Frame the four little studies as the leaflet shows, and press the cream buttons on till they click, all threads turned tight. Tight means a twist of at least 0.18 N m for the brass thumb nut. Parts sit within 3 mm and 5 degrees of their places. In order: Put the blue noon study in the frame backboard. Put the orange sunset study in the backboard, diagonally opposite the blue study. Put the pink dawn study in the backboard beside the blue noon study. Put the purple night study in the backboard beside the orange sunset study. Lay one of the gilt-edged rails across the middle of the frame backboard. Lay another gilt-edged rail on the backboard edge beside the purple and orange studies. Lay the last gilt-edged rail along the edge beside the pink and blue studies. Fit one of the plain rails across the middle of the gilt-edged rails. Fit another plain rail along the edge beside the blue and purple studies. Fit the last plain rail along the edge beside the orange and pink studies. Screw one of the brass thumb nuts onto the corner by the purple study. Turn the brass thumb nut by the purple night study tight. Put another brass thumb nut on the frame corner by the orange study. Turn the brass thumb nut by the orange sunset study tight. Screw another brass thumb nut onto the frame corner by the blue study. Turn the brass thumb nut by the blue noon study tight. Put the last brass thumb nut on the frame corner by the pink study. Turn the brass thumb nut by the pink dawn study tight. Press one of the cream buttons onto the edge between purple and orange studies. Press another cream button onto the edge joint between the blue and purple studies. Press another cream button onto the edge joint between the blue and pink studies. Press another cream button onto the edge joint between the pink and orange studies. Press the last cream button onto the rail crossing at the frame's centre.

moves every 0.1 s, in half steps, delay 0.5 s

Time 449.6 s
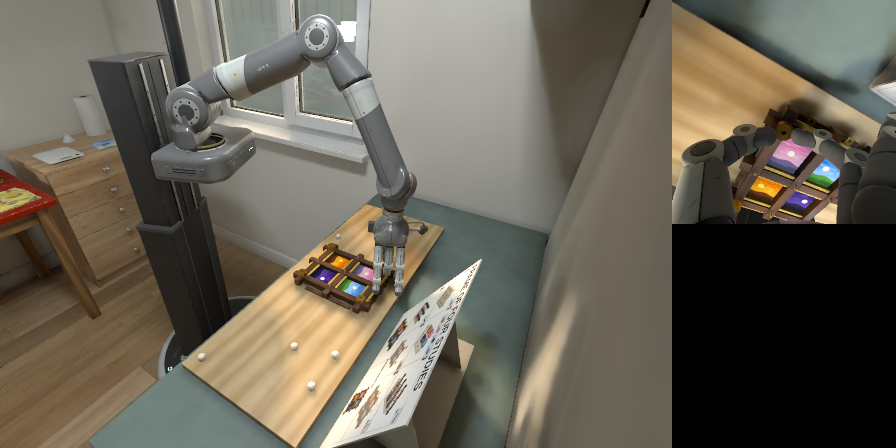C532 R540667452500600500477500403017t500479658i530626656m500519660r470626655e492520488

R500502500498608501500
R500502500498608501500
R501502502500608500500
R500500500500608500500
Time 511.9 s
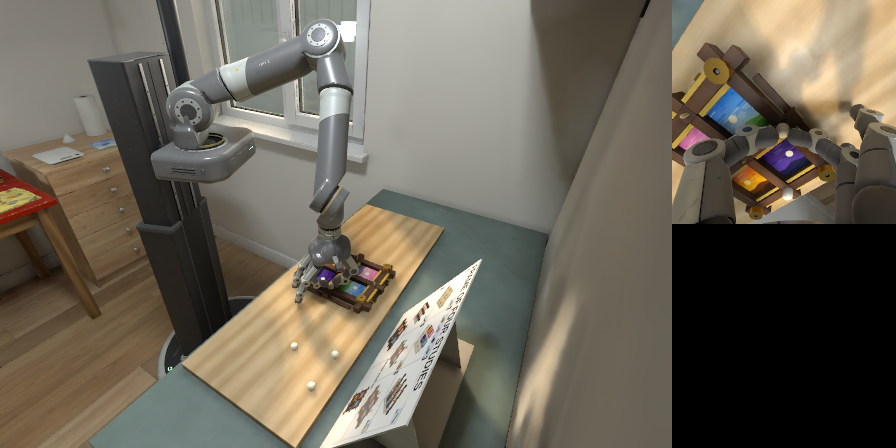C532 R497669433501600500402501479010t500481658i530595676m500515660r470596676e493523495

hold
hold
R497532503
R497528503
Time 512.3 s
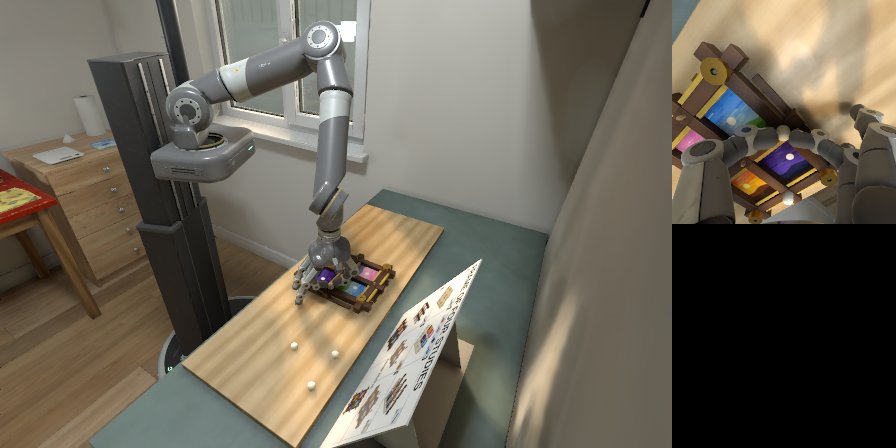C532 R497670433501600500402501479012t500481655i530595676m500516656r470596676e494524494

R497518503
R497508503
R497498503
R497490503
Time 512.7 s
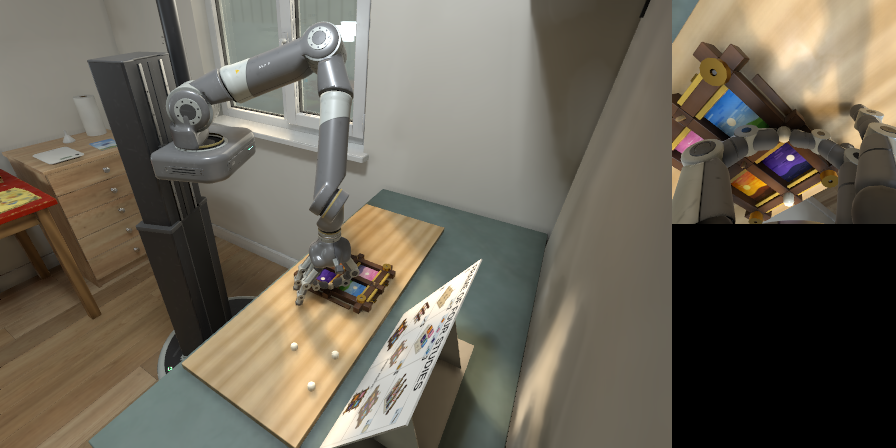C532 R498671433501600500402501479012t500482654i530595676m500516657r470594676e494524494

R498488501t500515492m500474484
R498490501
R500492500
R500496500
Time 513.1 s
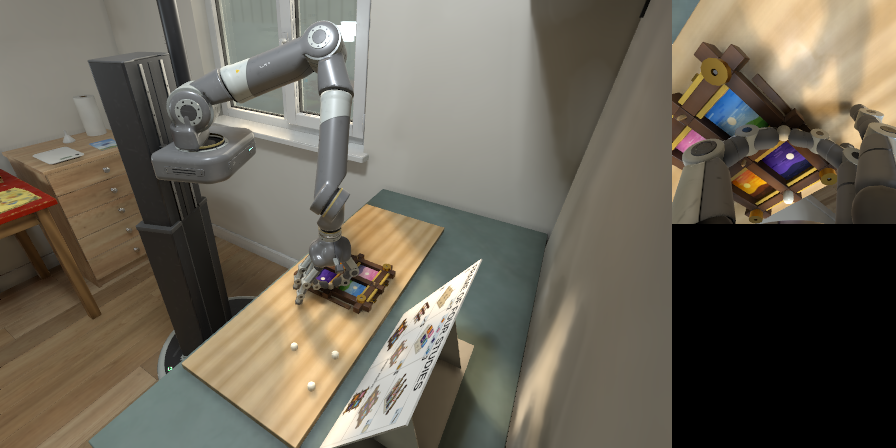C532 R498670433500600500402500479010t500482656i530595676m500515659r470594676e493524494

hold
hold
hold
R500502500
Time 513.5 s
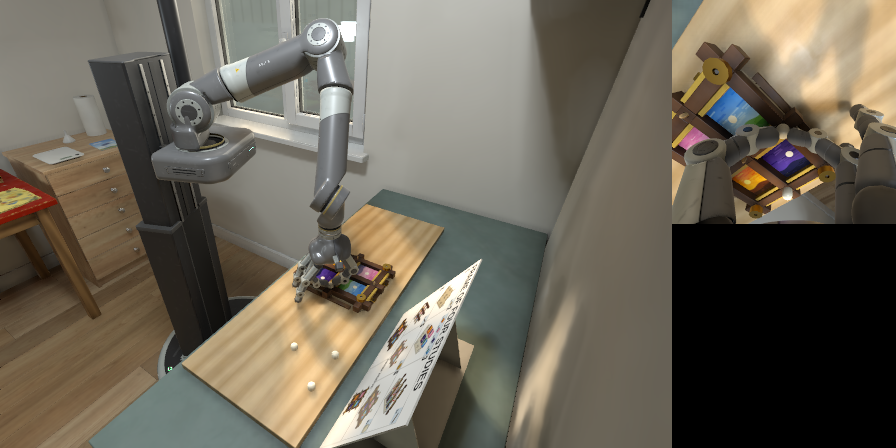C532 R497668433500600500402500479009t500482658i530595676m500514661r470594676e493522495

R500506500
R500508500
R501506502
R501506502
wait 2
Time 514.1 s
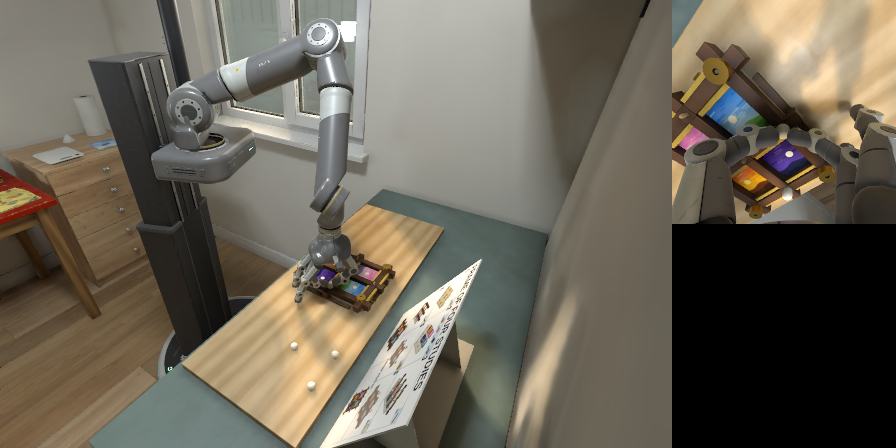C532 R497668433500600500402500479009t500482658i530595676m500514661r470594676e493522495

Rt500508495m500486492
Rt500500501m500499500
Rt500498500m500501500
Rt500497500m500502500
Rt500497500m500502500
Ri500502499m500502500r500502499
Rm500502500
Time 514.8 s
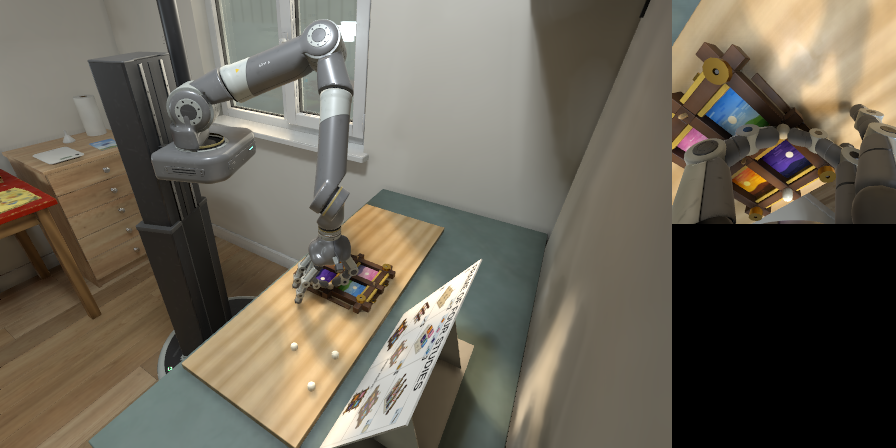C532 R497669433500600500402500479009t500482658i530595676m500514661r470594676e493523495

hold
Rt500501500
hold
hold
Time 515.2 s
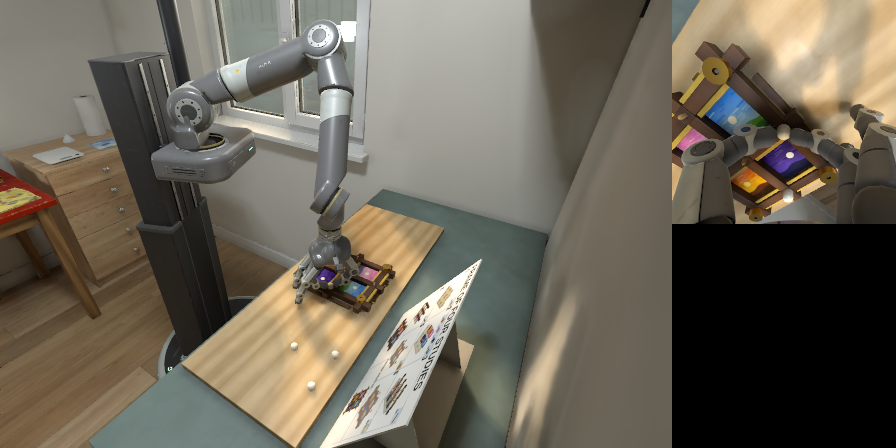C532 R497669433500600500402500479015t500479658i530595676m500517661r470594676e493523495

R499488498t500497500i500513493m500503500r500512494
R499472498500498500500i500517491r500520489
R499456496500496500500i500516490r500517490
R499448487500494500500t500499500i500516489m500500499r500515490
R502462460500480500500i500512491r500511492
R504486429500464500500i500508493
R508500394500448500500i500503497r500503497
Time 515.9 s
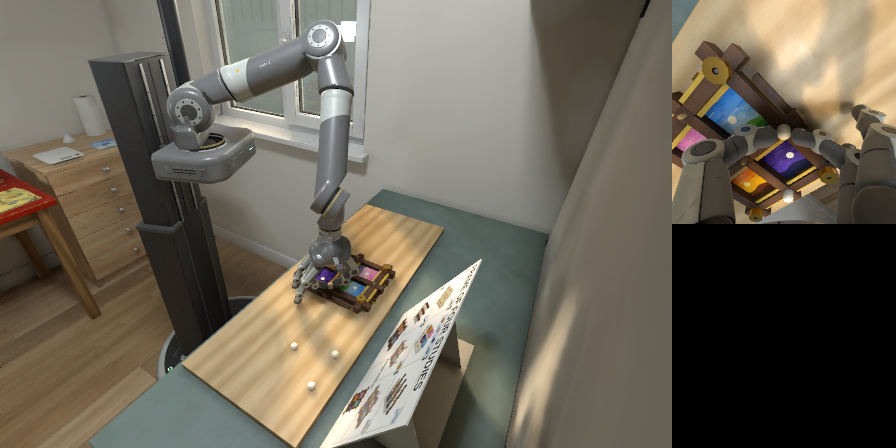C532 R497669433500600500402500479017t500479658i530599674m500519661r470599674e493523495

R508502370500434500500i500503497r500502498
R507504360500428500500i500503497r500504496
R506508359500428500500e486536387
R506514380500438500500i500503497
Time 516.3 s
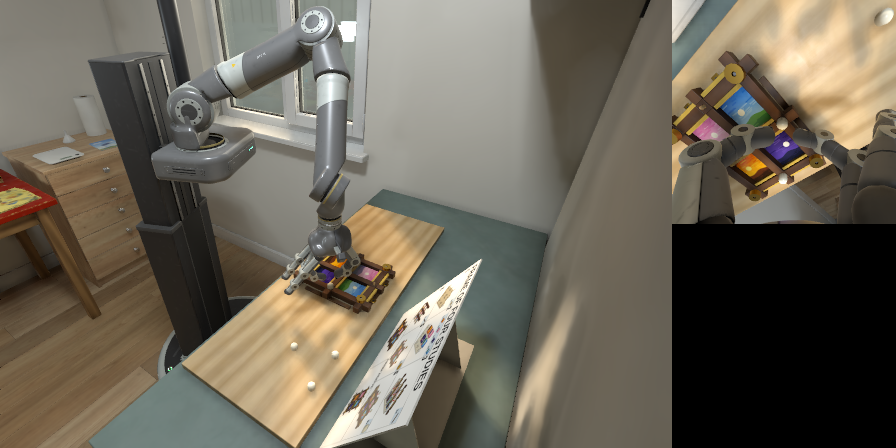C532 R497659429500600500404500471021t500477658i530621660m500521660r470621660e490516494

R504518408499452498500i500503497
R504516444499472498500
R503512473499488498500i500503497
R502508493499494498500i500503497
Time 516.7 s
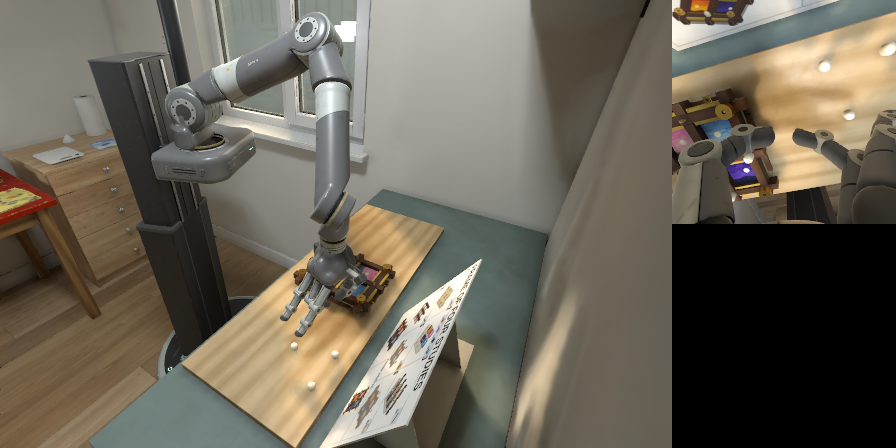C532 R499660402500600500428500430021t500477658i530621660m500521660r470621660e489520471

R502502499i500503497
R500500500i500503497
Ri500503497
Ri500504496
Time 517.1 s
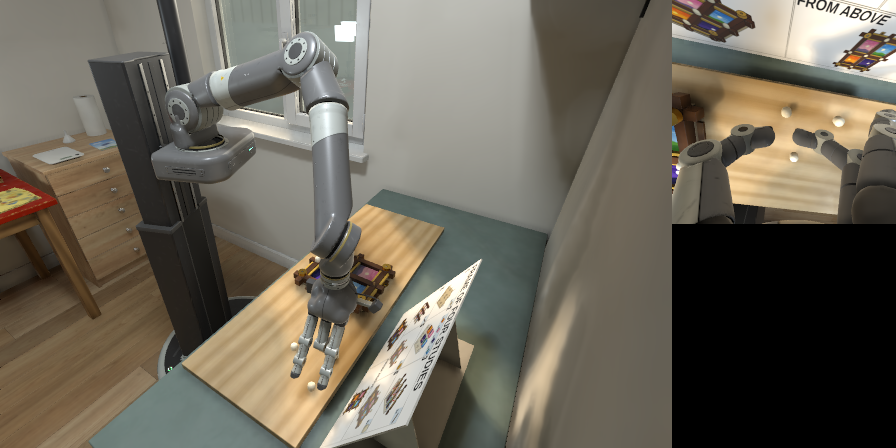C532 R500663381499600501459500409021t500477658i530619662m500521660r470622660e486528453

hold
Ri500506495
hold
hold
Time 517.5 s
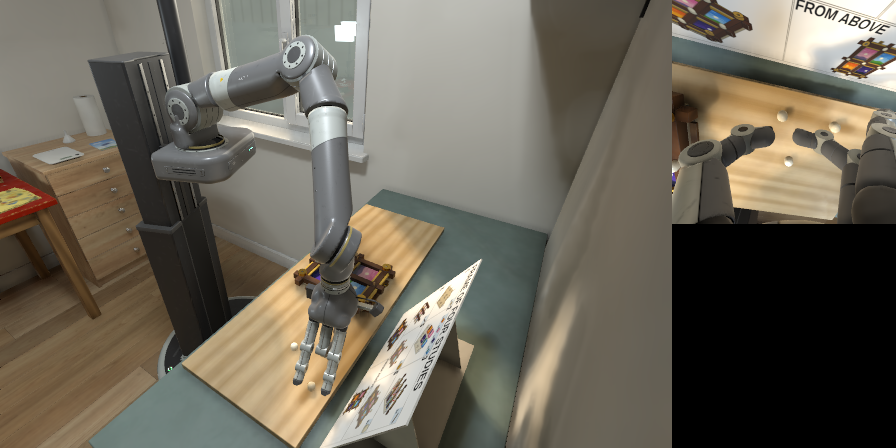C532 R501664380500600500461500408021t500477658i530616664m500521660r470622660e486529452

R500504503i500505496
R500510503i500505496
R498524501i500505496
R500538500i500504496
R500544500
R501540502
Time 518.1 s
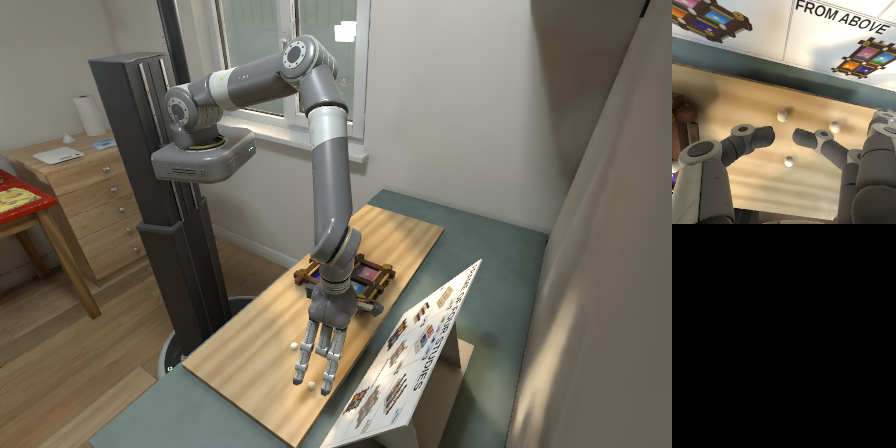C532 R501664380500600500461500408021t500477658i530618663m500521660r470622660e486529452

R498528501
R500514500
R500506500
R500502500
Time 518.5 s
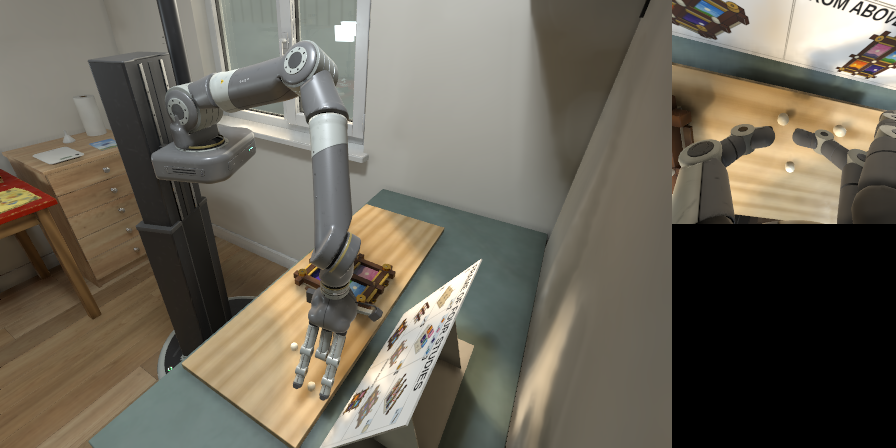C532 R501669380500600500461500408021t500477658i530623659m500521660r470622660e486532451

hold
hold
Rt500505500m500495500r500503497
hold
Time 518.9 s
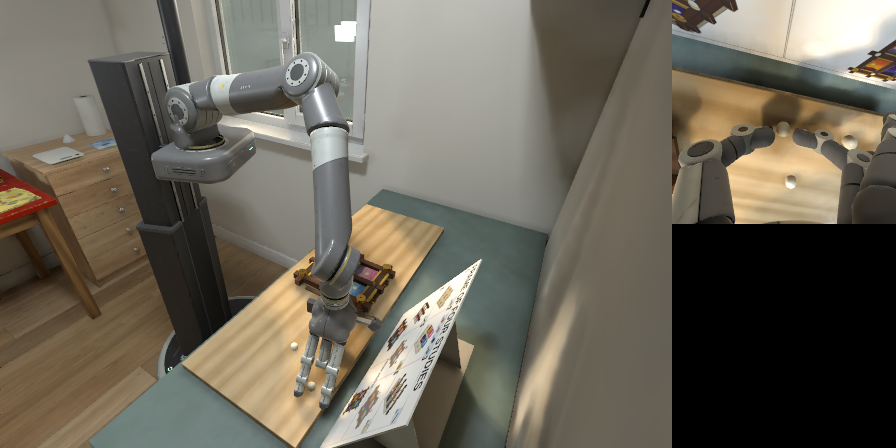C532 R501675380500600500461500408021t500477658i530624657m500521660r470622660e487537449

hold
Rt500504500m500495500
Rm500495500
Rt500504500m500495500
Rt500504497i500498502m500492495r500502498
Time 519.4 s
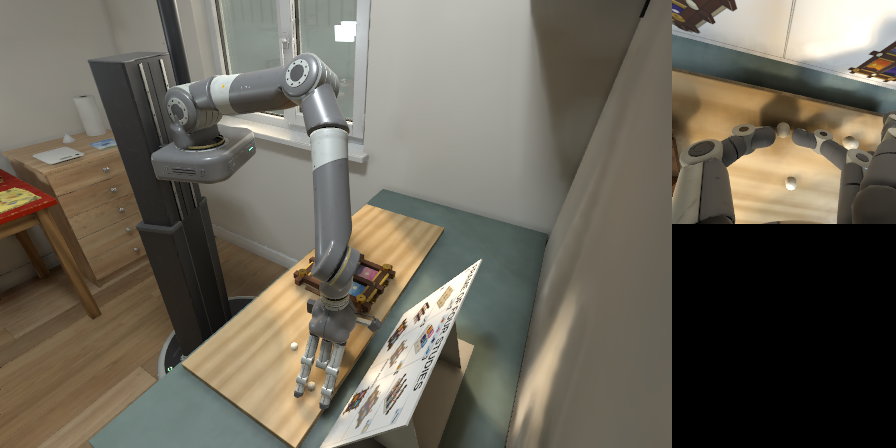C532 R501676380500600500461500408017t500479658i530624657m500519660r470621660e487537449

Rt500510493i500493505m500483489r500499501
Rt500514490i500493506m500476483r500495504
Ri500492506r500493505
Rt500516490i500492506m500475484r500492506
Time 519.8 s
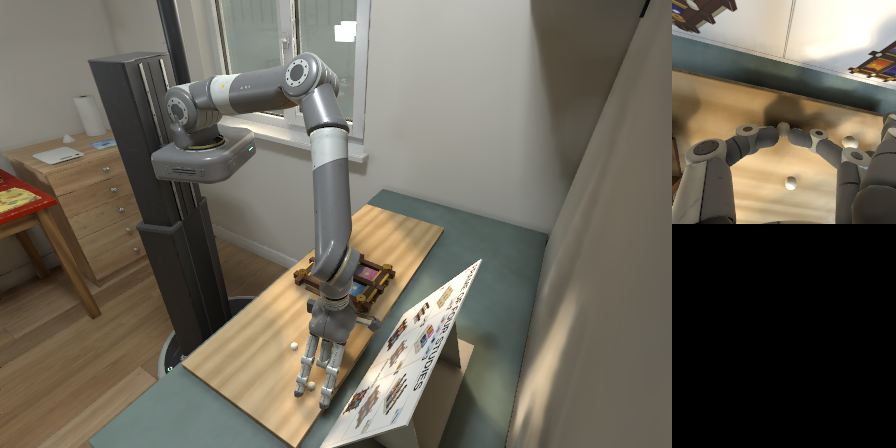C532 R501676380500600500461500408010t500482659i530624657m500515661r470621661e487537449

Ri500492506r500492505
Ri500492505r500492505
Ri500492505
Ri500492505r500492505
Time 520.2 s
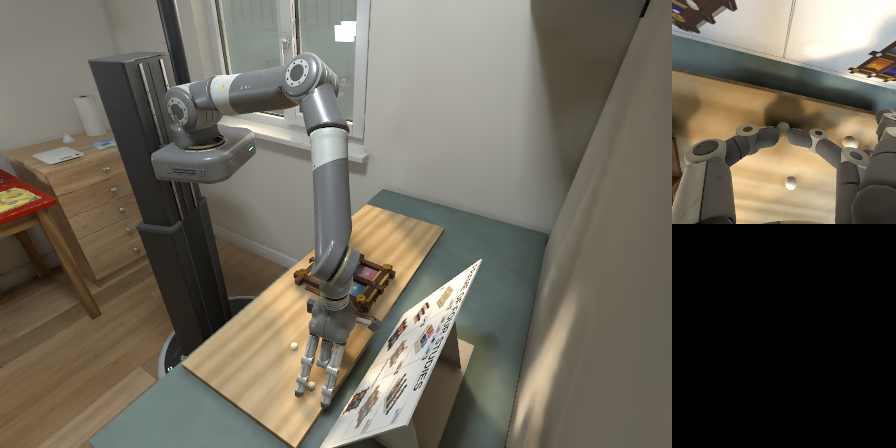C532 R501676380500600500461500408010t500482658i530618662m500515660r470617664e487537449

R501500502i500492505r500492505
R501494502i500492505
R500478503i500492505
R498456501
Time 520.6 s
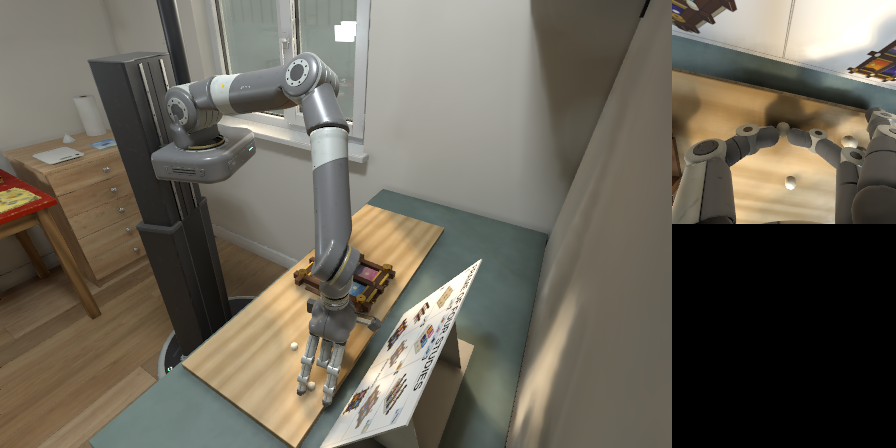C532 R501675380500600500461500408009t500482659i530609669m500514660r470609669e487537449

R500440500
R501434502
R508444515500496500500
R518464532500490500500i500501499r500499500
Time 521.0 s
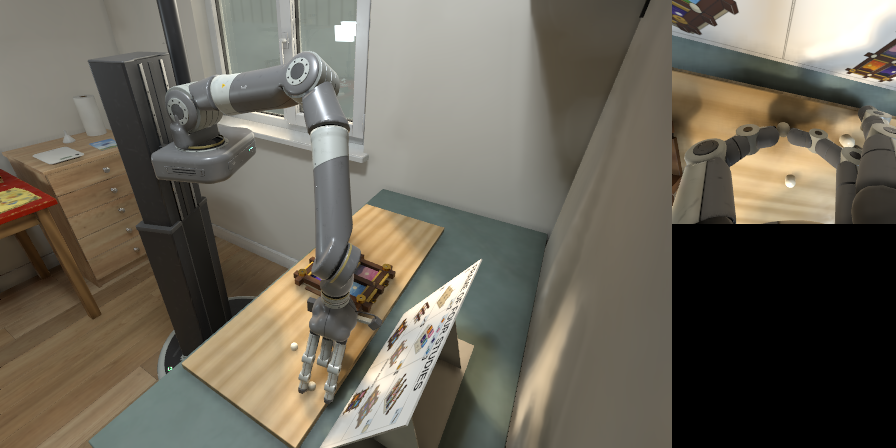C532 R501674380500600499461499408009t500482659i530602673m500514660r470603673e487536450

R533482559501482502500e511478546
R548494588501472502500i500500499r500498501e516480561
R560500610500464500500i500498501r500497501
R563502623500460500500i500497501r500496501
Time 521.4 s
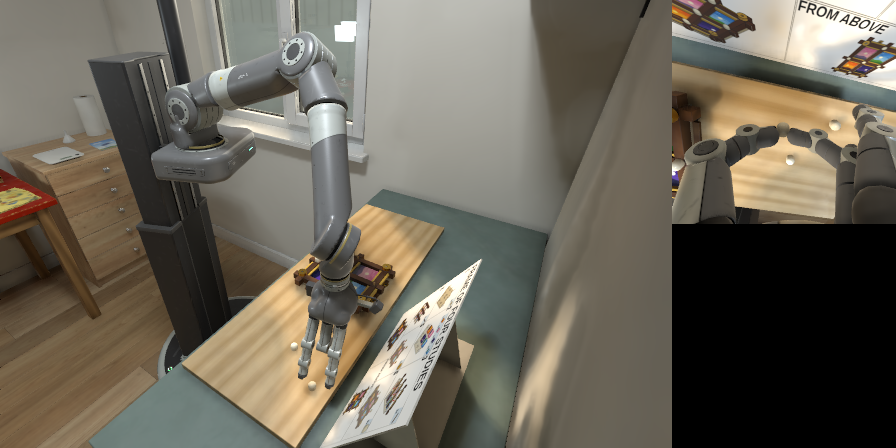C532 R501661381500600499461500408009t500482659i530598676m500514660r470602674e485527452

R566500626501460502500
R567502625501460502500i500498501r500497501
R561504612500464500500
R548506591500470500500
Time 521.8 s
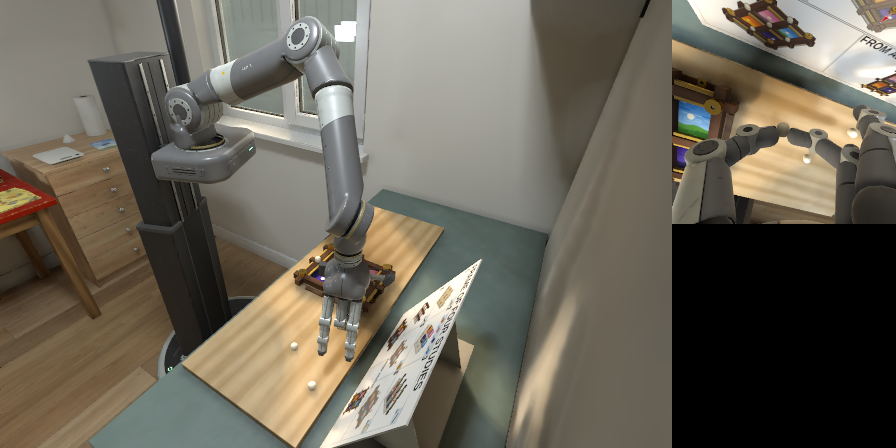C532 R509658396500600500477500403009t500482659i530598675m500514660r470600674e487521462

R532508560502480499500
R518510532503490500500
R508510512
R503510503
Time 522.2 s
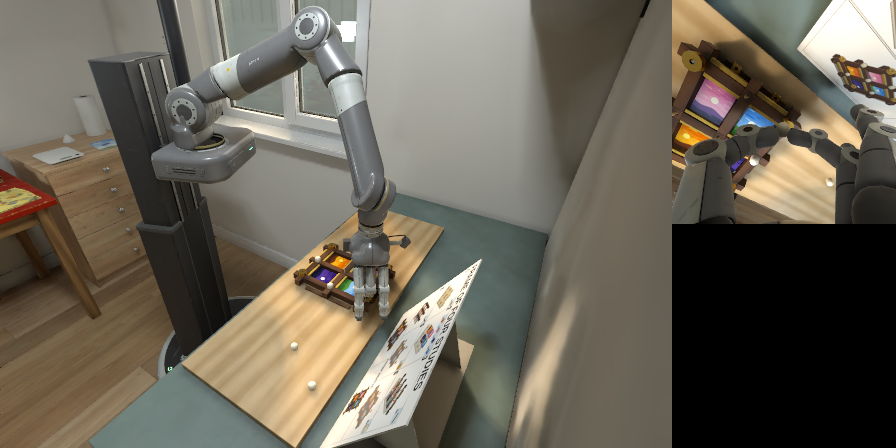C532 R524658424500600500508500400009t500482659i530595676m500514660r470595676e489516479

R500508500t500517489m500475484
hold
hold
R500500500499498498500
